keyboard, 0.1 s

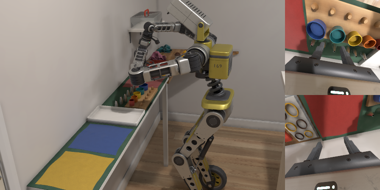R -27 674 2226, -25 96 8, -28 0 -96, 71. L -67 762 1942, -19 98 6, -29 0 -96, 52. Base. Camera 856, -2 40 92, 100 4 0

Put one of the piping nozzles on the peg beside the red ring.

L> a12 f1 s16 l1 x4
